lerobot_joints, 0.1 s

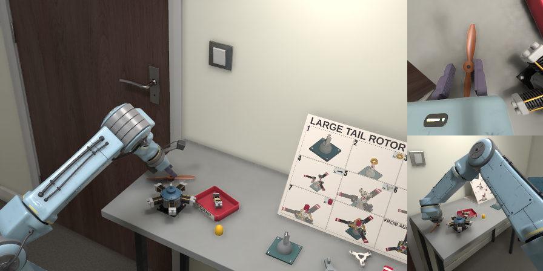R joints 24 57 41 95 -113 58 -85, 700 -56 38, 46 -36 -81, -62 -79 0, 38. Torso joints 510. Camera -462 -842 1092, 73 42 -54, 51 -86 2
{"j1.pos": 24.3, "j2.pos": 57.4, "j3.pos": 41.1, "j4.pos": 95.3, "j5.pos": -113.4, "j6.pos": 58.0, "j7.pos": -84.5, "grip.pos": 53, "t1.pos": 510.4}

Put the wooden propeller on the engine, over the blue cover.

{"j1.pos": 23.5, "j2.pos": 58.9, "j3.pos": 40.1, "j4.pos": 95.1, "j5.pos": -114.9, "j6.pos": 57.6, "j7.pos": -82.7, "grip.pos": 53, "t1.pos": 510.4}
